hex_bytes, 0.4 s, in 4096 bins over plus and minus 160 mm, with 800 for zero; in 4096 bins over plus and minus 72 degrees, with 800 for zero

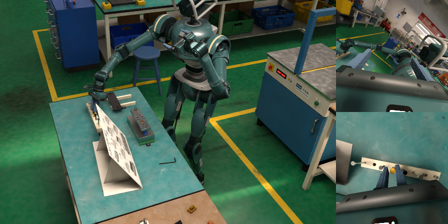R -405 1271 1765, -25 93 -27, -72 1 70, 19. L 59 759 1685, -56 11 82, 72 -41 55, 110. Base. Camera 1367, 2 59 81, 100 -4 0

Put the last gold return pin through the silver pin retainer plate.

80A8007E5800800800FFF800800800800800800000800800800
